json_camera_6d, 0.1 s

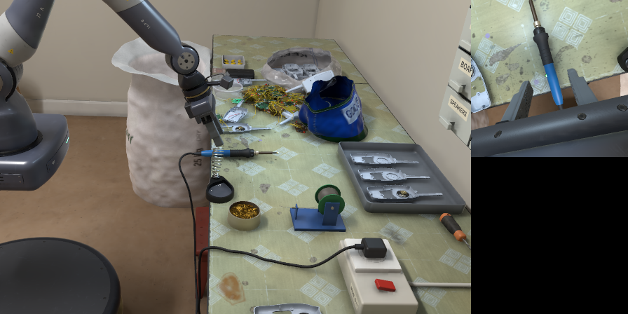R -44 -55 1248, 37 80 47, 3 49 -87, 54. Camera 620, 5 -87 -48
{"arm": {"position": [-0.044, -0.055, 1.248], "rotation": [0.928, -0.335, -0.160, 0.027, 0.492, -0.870], "gripper": 0.054}}

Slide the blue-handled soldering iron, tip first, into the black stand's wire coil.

{"arm": {"position": [-0.038, -0.036, 1.259], "rotation": [0.926, -0.340, -0.164, 0.027, 0.493, -0.869], "gripper": 0.049}}
